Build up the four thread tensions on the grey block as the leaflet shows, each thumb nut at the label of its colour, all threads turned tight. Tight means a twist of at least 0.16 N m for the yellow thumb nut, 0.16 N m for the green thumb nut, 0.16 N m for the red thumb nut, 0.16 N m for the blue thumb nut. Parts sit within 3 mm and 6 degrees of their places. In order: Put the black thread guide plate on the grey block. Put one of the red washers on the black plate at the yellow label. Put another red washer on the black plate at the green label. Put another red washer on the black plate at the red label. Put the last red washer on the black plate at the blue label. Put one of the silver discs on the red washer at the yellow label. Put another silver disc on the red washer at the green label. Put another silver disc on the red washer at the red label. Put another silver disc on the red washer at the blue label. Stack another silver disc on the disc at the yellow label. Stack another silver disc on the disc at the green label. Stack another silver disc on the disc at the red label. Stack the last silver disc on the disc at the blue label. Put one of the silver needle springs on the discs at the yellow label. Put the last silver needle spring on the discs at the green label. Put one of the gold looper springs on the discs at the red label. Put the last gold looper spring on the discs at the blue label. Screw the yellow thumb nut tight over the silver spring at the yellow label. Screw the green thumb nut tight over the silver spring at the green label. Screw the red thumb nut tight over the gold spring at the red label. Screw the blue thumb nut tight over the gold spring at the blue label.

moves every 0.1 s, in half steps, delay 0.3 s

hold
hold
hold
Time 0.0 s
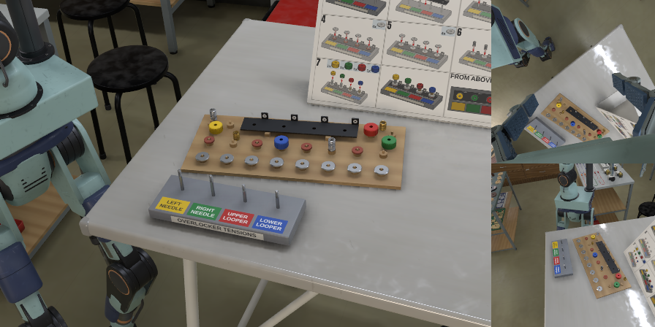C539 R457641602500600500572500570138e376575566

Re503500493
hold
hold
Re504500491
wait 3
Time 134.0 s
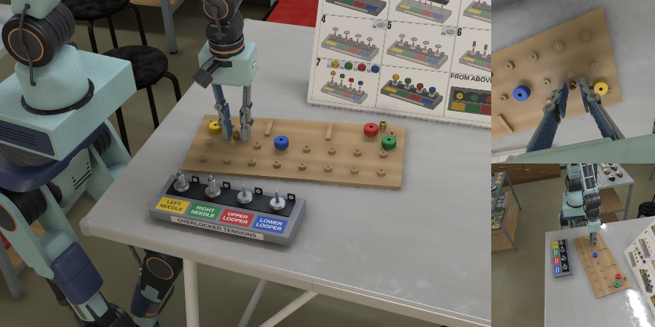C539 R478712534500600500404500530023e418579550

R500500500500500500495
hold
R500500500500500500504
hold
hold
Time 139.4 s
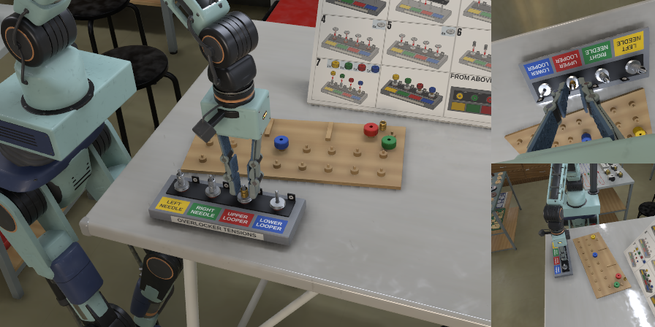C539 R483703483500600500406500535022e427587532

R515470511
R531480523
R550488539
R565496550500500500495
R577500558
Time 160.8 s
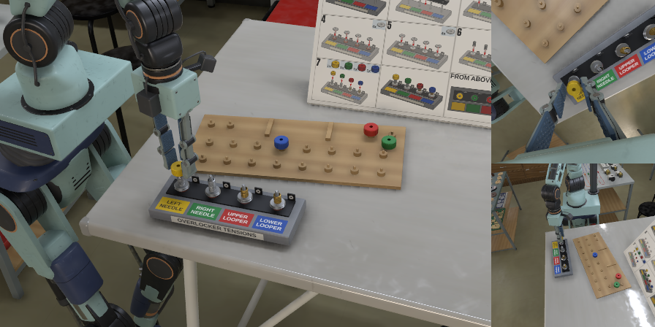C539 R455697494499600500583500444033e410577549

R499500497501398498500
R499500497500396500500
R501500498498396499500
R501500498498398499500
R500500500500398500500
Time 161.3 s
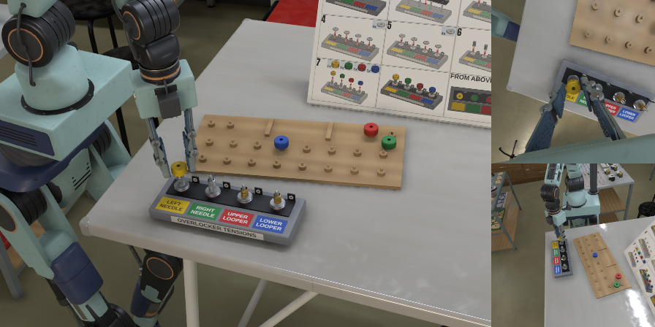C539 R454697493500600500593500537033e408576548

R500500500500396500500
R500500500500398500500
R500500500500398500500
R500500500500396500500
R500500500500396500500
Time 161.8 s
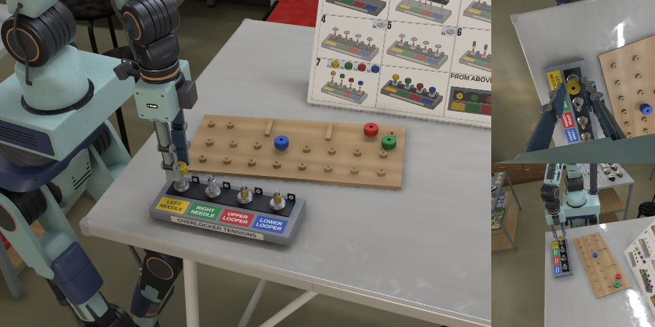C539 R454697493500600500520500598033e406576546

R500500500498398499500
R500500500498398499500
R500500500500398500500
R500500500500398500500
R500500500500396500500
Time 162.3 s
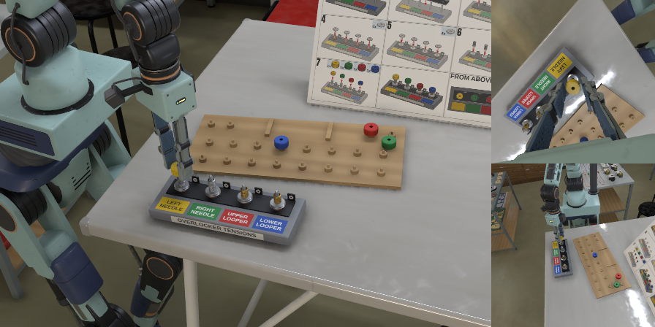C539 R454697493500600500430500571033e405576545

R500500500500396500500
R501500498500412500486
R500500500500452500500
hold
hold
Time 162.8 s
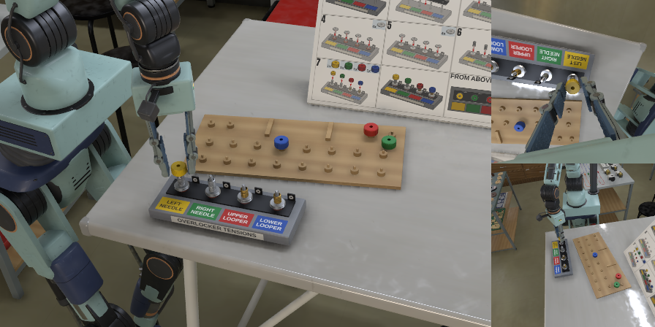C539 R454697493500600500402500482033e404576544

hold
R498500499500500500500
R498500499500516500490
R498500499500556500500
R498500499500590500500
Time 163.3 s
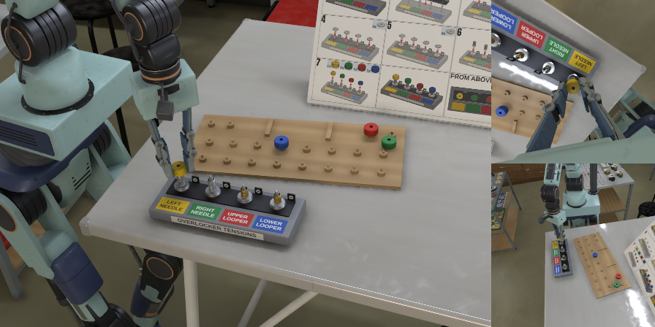C539 R455697493500600500408500462026e404576544

R500500500500602500500
R500500500500606500500
R500500500500602500500
R500500500500604500500
R500500500500604500500
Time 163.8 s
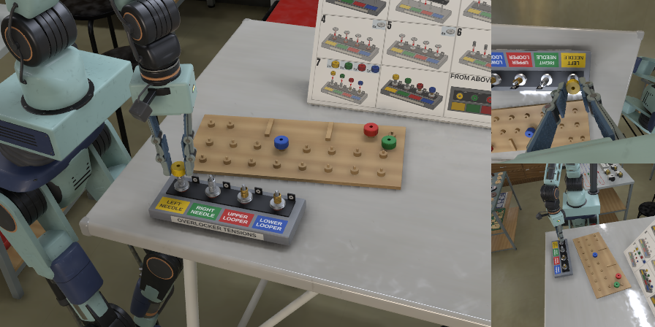C539 R454698493500600500402500518025e405576545

R500500500500604500500
R500500500500606500500e509500509
R500500500500604500500
R500500500500604500500
R501500498500602500500
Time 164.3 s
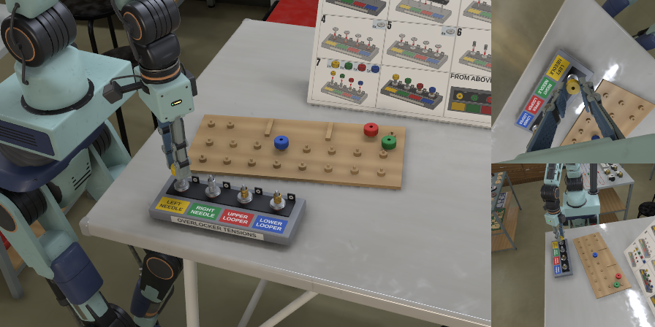C539 R454698493500600500460500592025e405576545

R501500498500604500500
R501500498500602500500
R501500498500602500500
R501500498500604500500
R501500498500604500500
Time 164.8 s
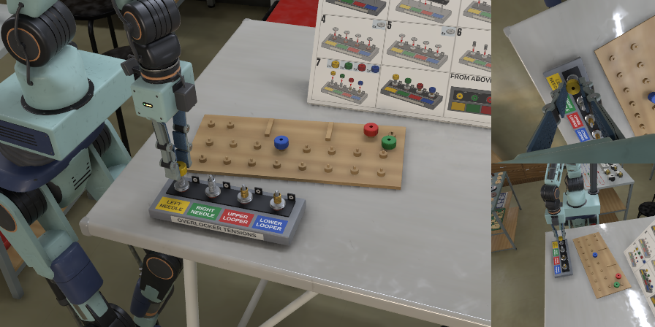C539 R454698493500600500546500589025e407576547

R499500497500602500500
R499500497500604500500
R499500497502604501500
R499500497502602501500
R498500499500604500500
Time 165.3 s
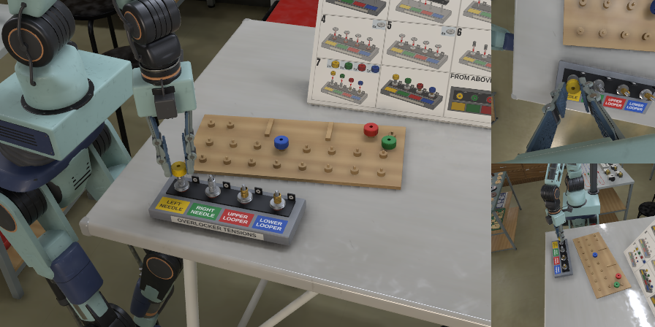C539 R454698493500600500600500502025e408576548

R498500499499604502500
R498500499501602503500e515504511
R498500499502604501500
R498500499502604501500
R500500500502604501500
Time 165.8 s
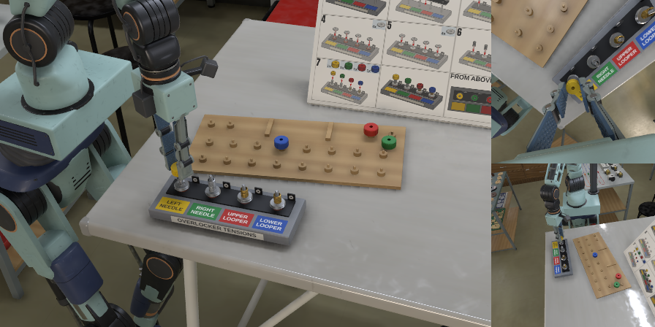C539 R455698493500600500557500418025e410577549

R500500500502588501500
R500500500502548501500
hold
hold
R500500500500500500500
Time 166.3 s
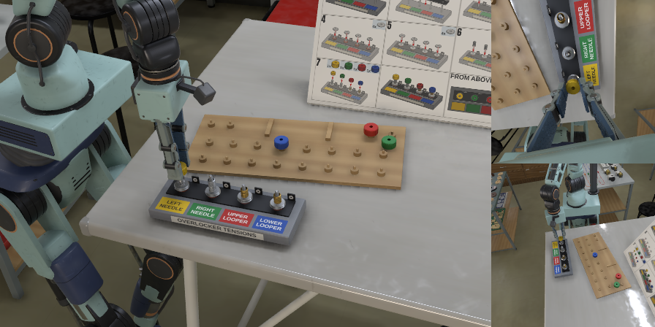C539 R454698493500600500468500405025e413577552

hold
R500500500500500500510
R500500500500500500507
hold
hold
R500500500500482500500
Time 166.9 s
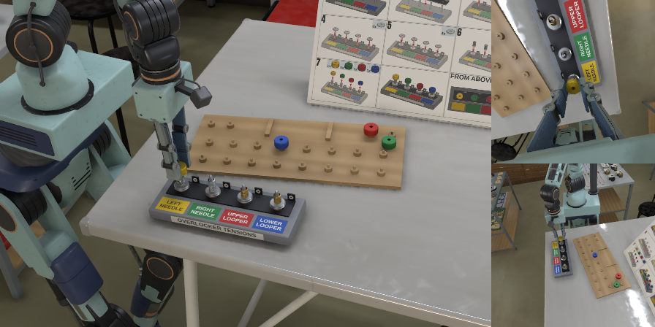C539 R454698493500600500462500408027e413578552

R500500500500442500500
R498500499500412500500
R500500500500398500500
R500500500500398500500
R500500500501396498500
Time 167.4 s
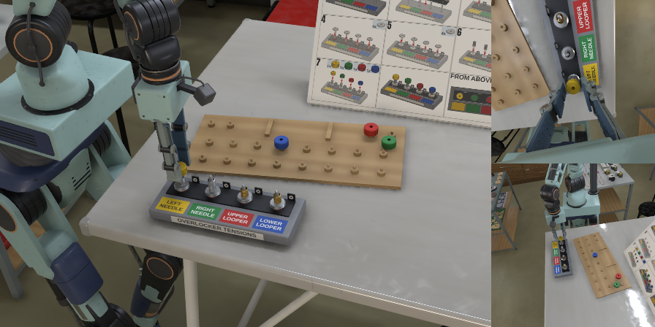C539 R454698493500600500480500402032e413577552

R500500500501398498500
R500500500500396500500
R500500500500398500500
R500498500500398500500
R498498499498396499500
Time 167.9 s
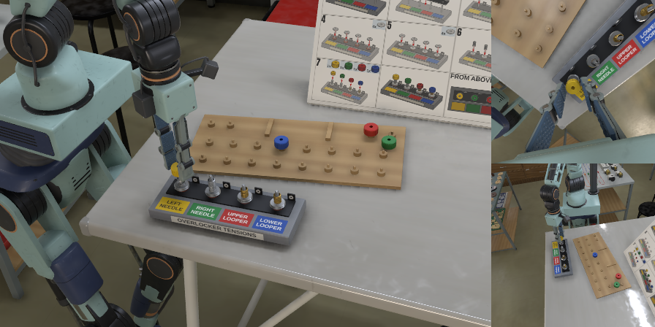C539 R454698493500600500570500429032e410577549

R500500500500398500500
R500502500500398500500
R500502500500398500500
R500500500500396500500
R500500500500398500500
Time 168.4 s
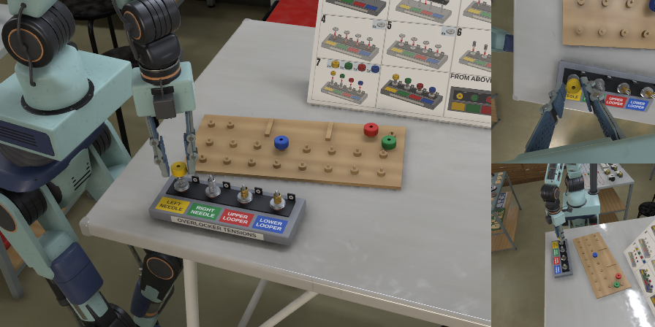C539 R454697493500600500598500519032e408577548

R500500500500398500500
R500500500500398500500
R500500500500396500500
R500500500500396500500
R500500500500398500500
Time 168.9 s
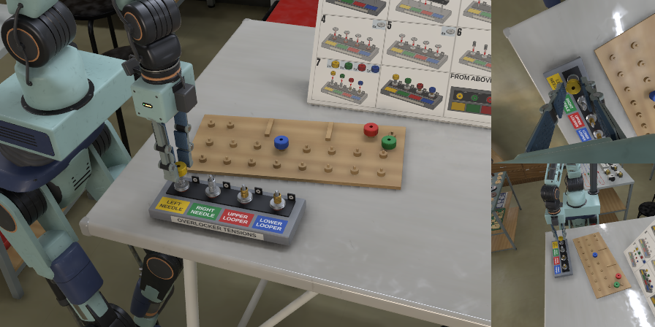C539 R454698493500600499539501592032e407576546

R500500500501396498500
R500498500501398498500
R500498500500398500500
R500500500500396500500
R500502500500396500500
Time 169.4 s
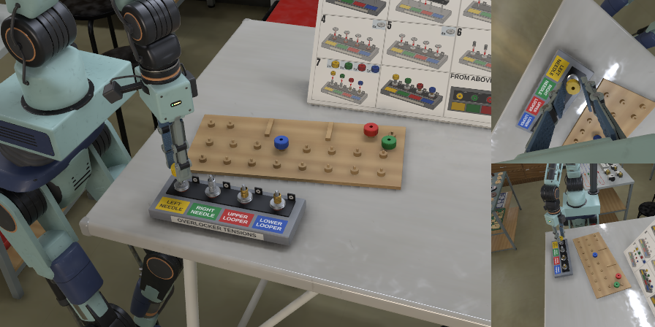C539 R454698493500600500445500584032e405576545

R500500500498398499500
R500500500498398499500
R500500500500412500500
R500500500500452500500
hold
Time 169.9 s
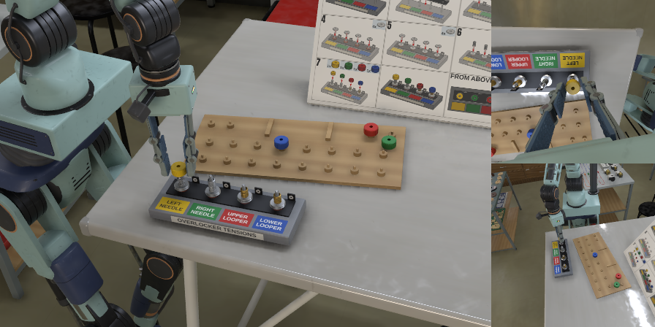C539 R454698493500600500400500501032e404576544

R500500500500498500500
R500500500500500500486
hold
hold
hold
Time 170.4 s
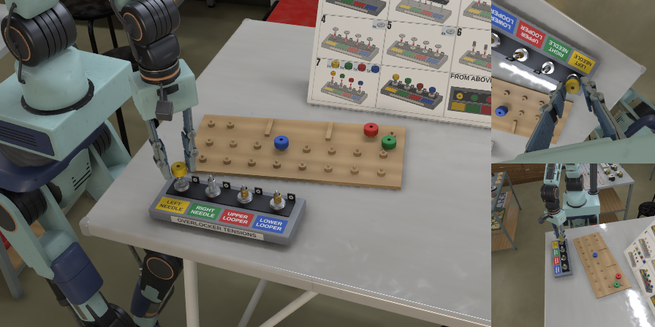C539 R454698493500600500408500461033e404576544

hold
hold
R498500499500516500500
R498500499500556500490
R498500499502590501500
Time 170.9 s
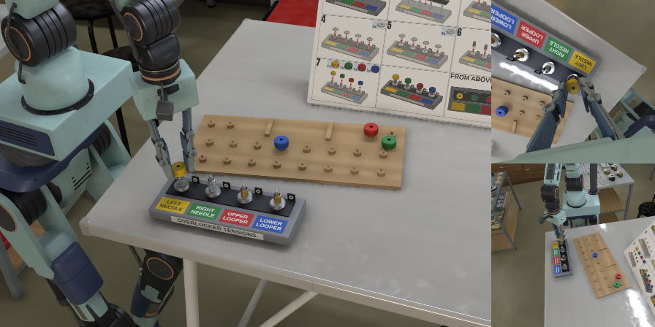C539 R455698493500600500408500461026e404576544

R500500500502602501500
R500500500500602500500
R500500500500602500500
R500500500500604500500e509500509
R500500500500604500500
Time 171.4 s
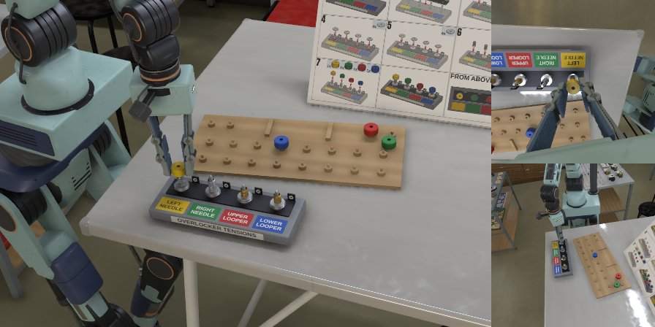C539 R454698493500600500402500519025e404576544

R500500500502604501500
R500500500502602501500
R500500500502604501500
R500500500502604501500
R500500500502602501500
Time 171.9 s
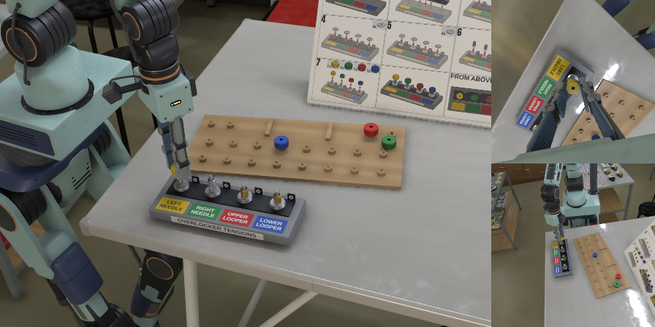C539 R454698493501600500460501592025e406576546

R501500498502602501500
R501500498500604500500
R501500498500604500500
R501500498500606500500
R501500498500604500500
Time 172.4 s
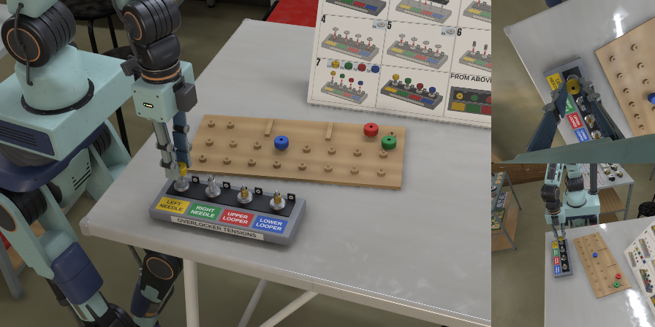C539 R454698493500600500554500584025e407576547

R499500497500602500500
R498500499500602500500
R498500499500604500500
R498500499500602500500
R498500499500604500500
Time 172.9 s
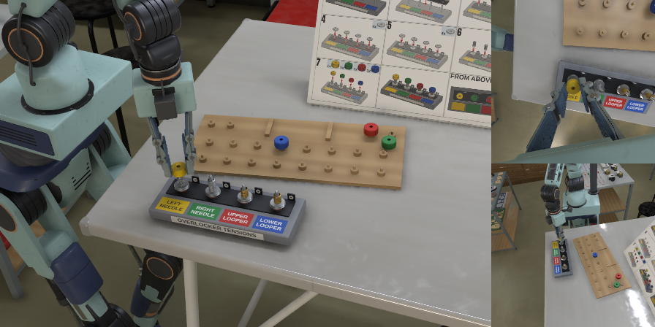C539 R454698493500600500600500501025e409577548

R498500499500604500500e515502511
R498500499502604501500
R500500500501602503500
R500500500501602503500
R498500499502602501500
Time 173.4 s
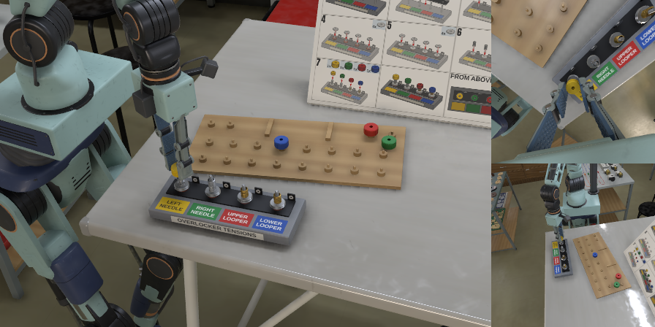C539 R454698493500600500556500417025e410577550

R498500499500586500500
R500500500500546500500
hold
hold
hold
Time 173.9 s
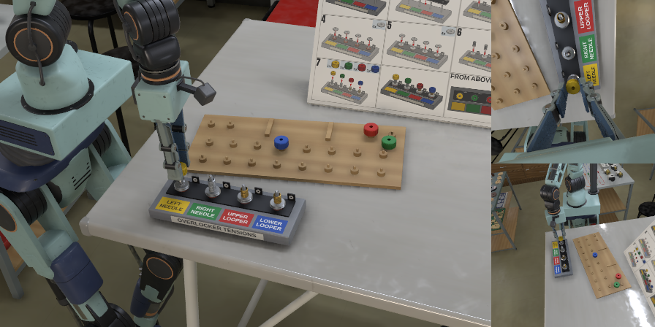C539 R454698493500600500468500405025e413577552

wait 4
R502500501500500500510
R502500501500500500507
hold
hold
R498500499500484500500
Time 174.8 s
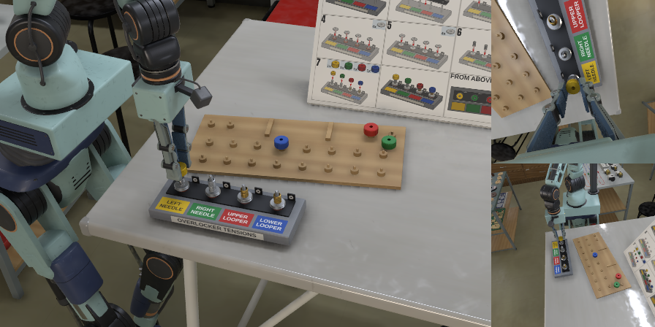C539 R455698493500600500462500407027e414577553

R498500499500444500500
R500500500500412500500
R500500500500400500500
R500500500500396500500
R500500500500398500500
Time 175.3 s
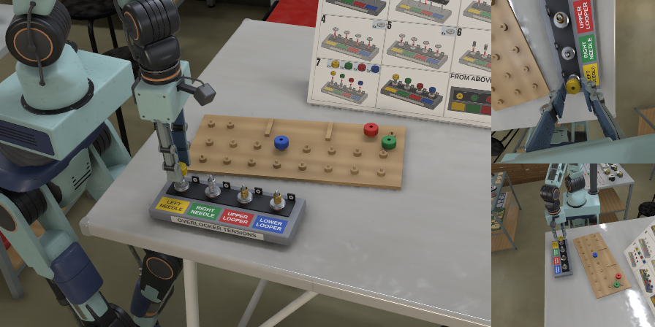C539 R455698493500600500481500402032e413577552

R500500500500398500500
R500500500500394500500
R500500500501398498500
R500500500501396498500
R500500500500398500500
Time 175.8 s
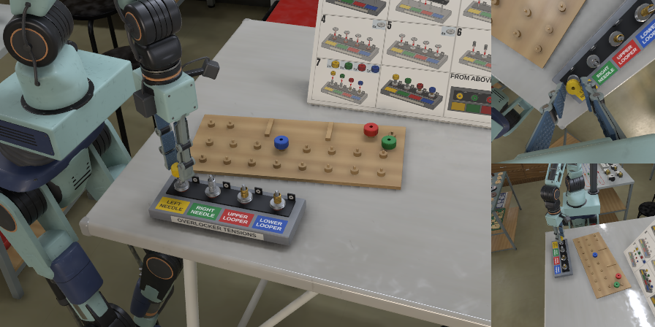C539 R455698493499600500570500429032e411577549

R500500500500396500500
R500500500500396500500
R500500500500396500500
R500500500500398500500
R500500500500396500500
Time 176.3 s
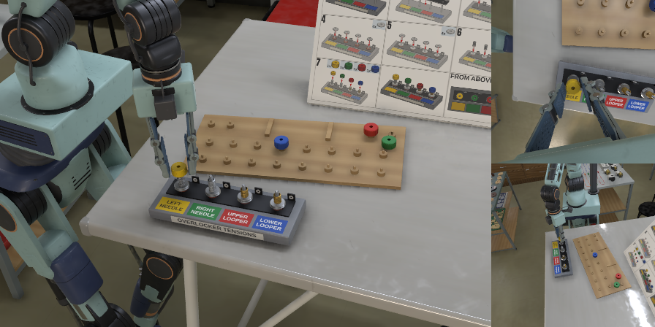C539 R454698493500600500600500509032e409576548

R500500500500396500500
R500500500500398500500
R500500500501396498500
R500500500501398498500
R500500500498398499500
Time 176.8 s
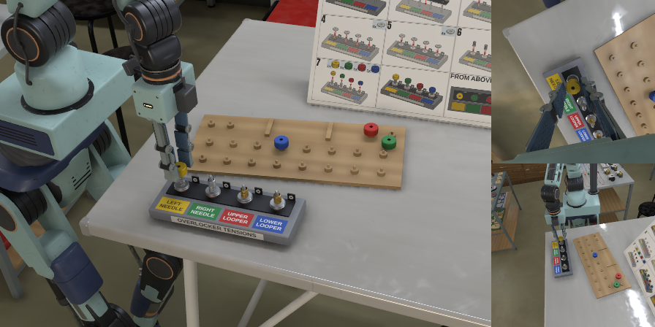C539 R455698493500600500539500592032e407576546

R500500500498398499500
R500500500500398500500
R500500500500396500500
R500500500500398500500
R500500500500396500500
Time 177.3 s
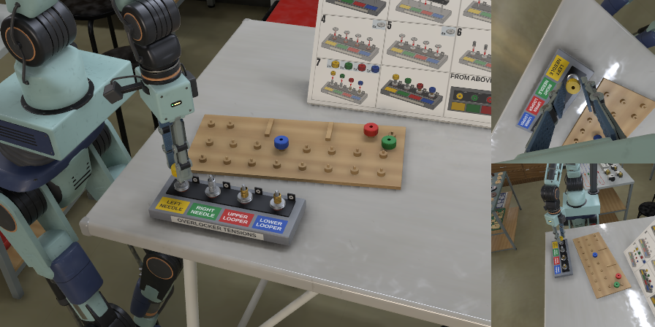C539 R455698493500600500445501584032e406576545

R500500500500396500500
R500500500500398500500
R500498500498414499500
R500500500500454500500
R500500500500486500500
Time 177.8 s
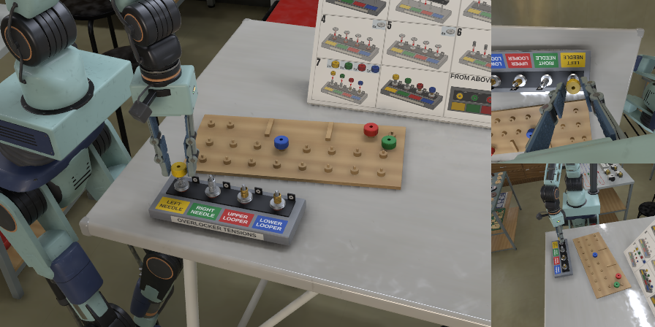C539 R455698493500600500400500500032e405576544

hold
R500500500500500500487
hold
R500500500
hold
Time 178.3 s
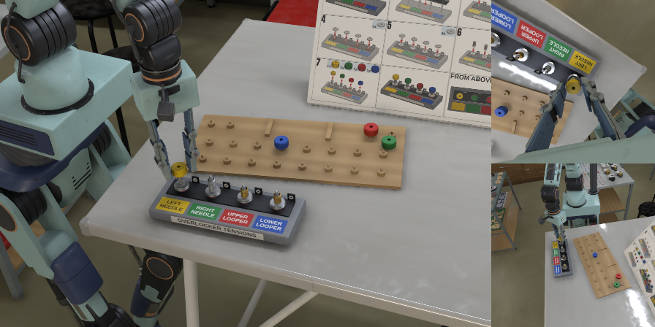C539 R455698493500600500408500461032e404576544

hold
hold
R500500500501518498490
R500500500500558500500
R500500500500590500500
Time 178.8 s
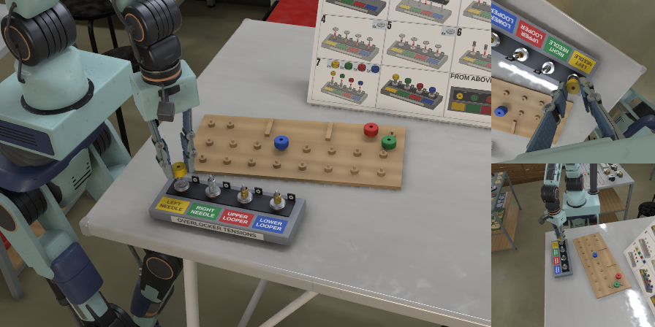C539 R455698493500600500408500461025e405576544

R500500500500600500500
R500500500500602500500
R500500500500602500500
R500500500500602500500
R500500500500604500500e508502511
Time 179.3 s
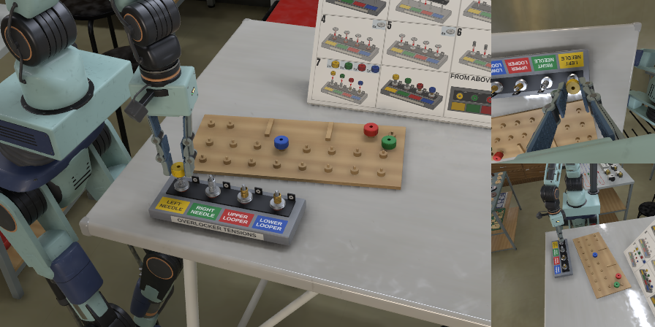C539 R454698493500600500404500528025e405576544

R502500501500602500500
R502500501500604500500
R500500500500602500500
R500500500500602500500
R500500500500604500500
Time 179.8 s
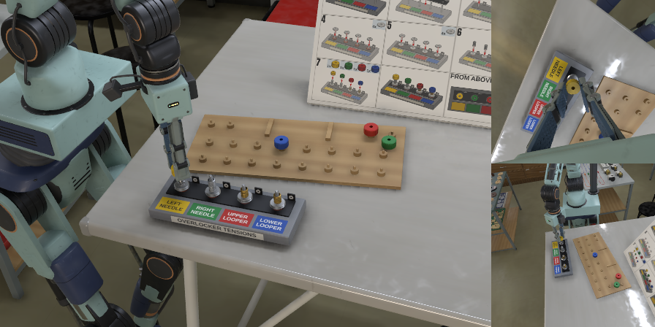C539 R454698493500600500470500595025e406576546

R500500500502604501500
R500500500502602501500
R500500500500602500500
R500500500500602500500
R500500500500604500500
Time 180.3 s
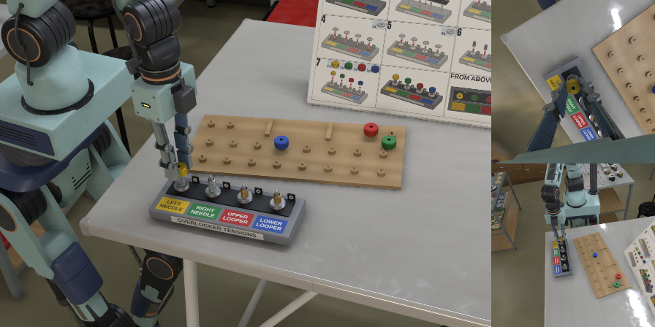C539 R454698493500600500563500578025e407577547

R500500500500602500500
R500500500500602500500
R500500500500604500500
R500500500502604501500
R500500500502602501500
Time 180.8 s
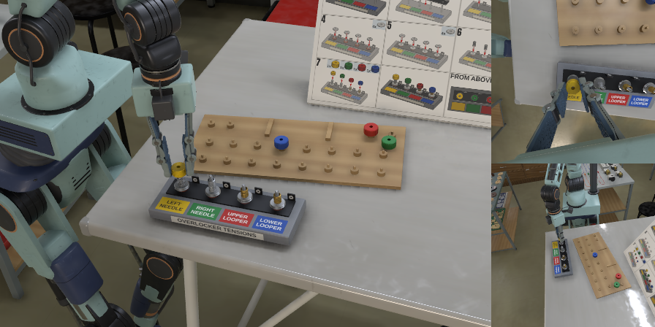C539 R454698493500600500600500492025e409577548

R502500501502604501500
R502500501502604501500e515502511
R502500501502602501500
R502500501502604501500
R502500501502604501500
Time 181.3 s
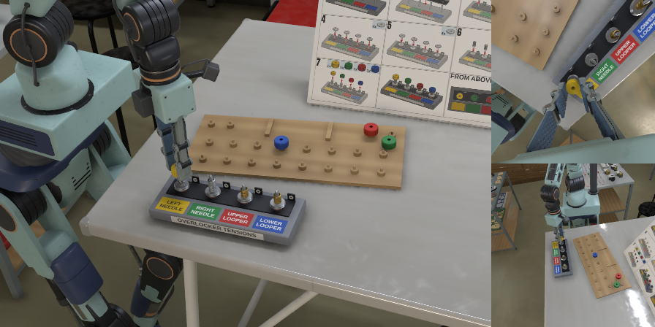C539 R454698493500600500548500412025e410577549

R502500501502586501500
R502500501502546501500
hold
hold
R502500501500500500510
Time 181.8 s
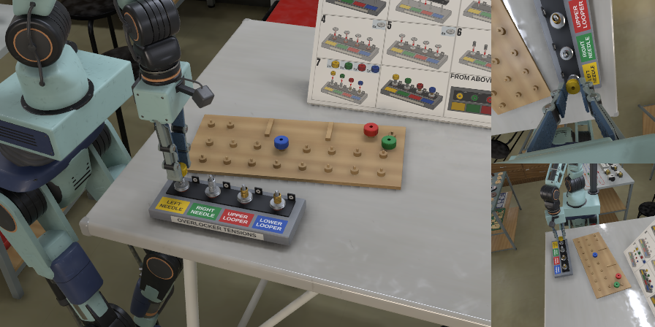C539 R454698493500600500464500407025e413578552

R502500501500500500508
hold
hold
R498500499500496500500
R498500499500464500500
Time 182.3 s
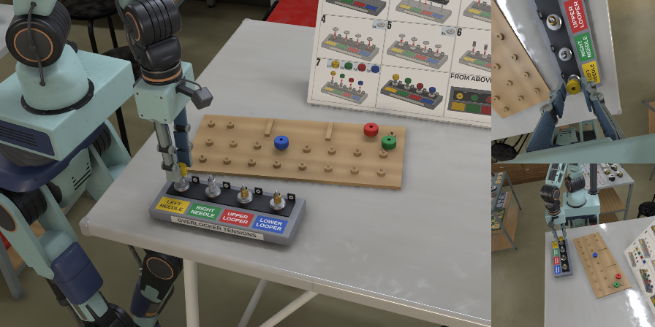C539 R455698493500600500461500408033e414578552

R500500500501422498500
R500500500501400498500
R500500500500396500500
R500500500498398499500
R500500500500398500500
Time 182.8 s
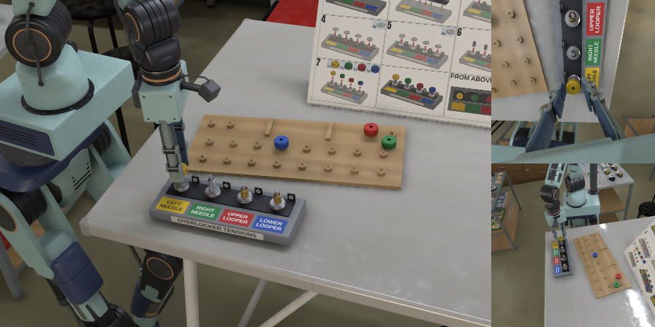C539 R455698493500600500500500400033e413577551

R498500499500398500500
R500500500500396500500
R500500500500398500500
R500500500500396500500
R500500500501398498500
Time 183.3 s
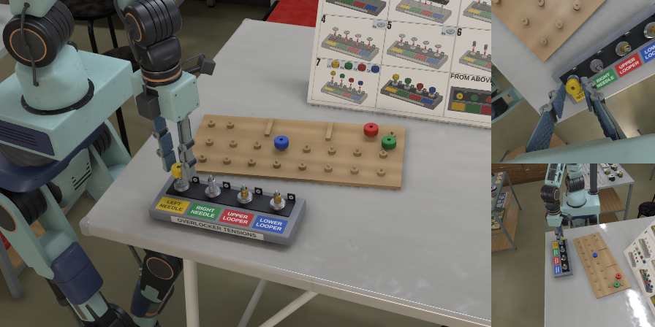C539 R455698493500600500583500444033e410577549

R500498500501398498500
R500500500500396500500
R500500500500398500500
R500500500500396500500
R500500500498396499500
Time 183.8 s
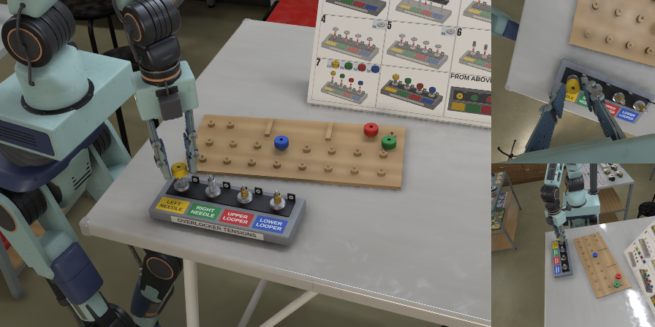C539 R455698493500600500593500537033e408577547

R500500500498398499500
R500500500500398500500
R500500500500398500500
R500500500500396500500
R500500500500396500500
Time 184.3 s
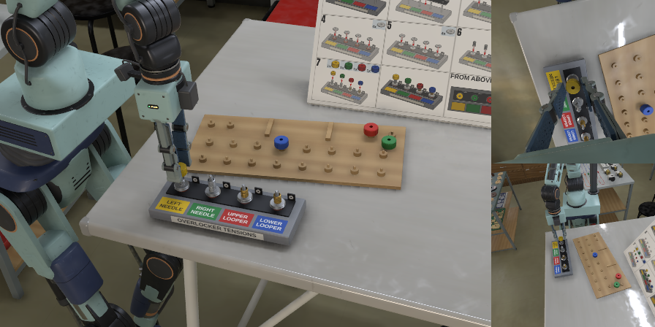C539 R455698493500600499521501598033e406576546

R500500500500398500500
R500500500500398500500
R500500500500396500500
R500500500500398500500
R500500500500398500500
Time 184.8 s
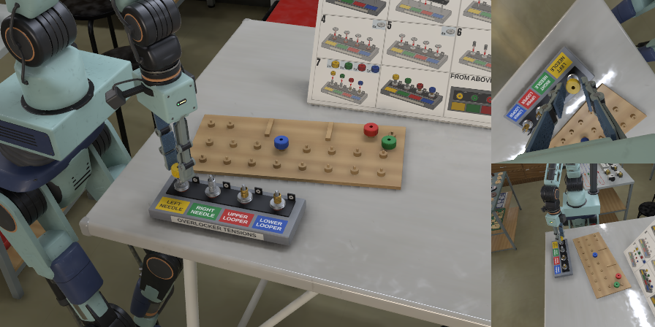C539 R455698493500600500430500571033e406576545

R498500499498398499500
R500500500499398497500
R500500500500432500500
R500500500500474500500
hold
